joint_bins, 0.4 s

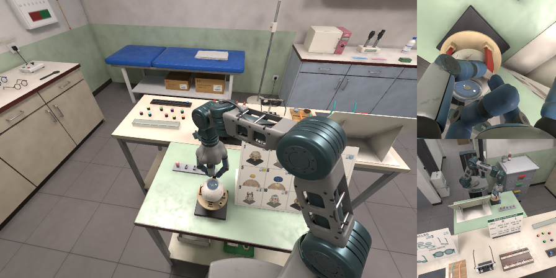R joints 34 -89 26 86 -1 77 145, 423 225 158, -8 -11 -99, 1 -99 11, 10, tips 0 -13 157, 126 0 136, 0 16 159, 24 0 98. Torso joints 576. Base. Camera 21 177 732, 71 12 -69, 17 -99 0

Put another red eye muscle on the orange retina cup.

129 127 129 130 128 125 128 0 128 128 128 128 128 128 128 128 128 128 128 128 128 128 128 128
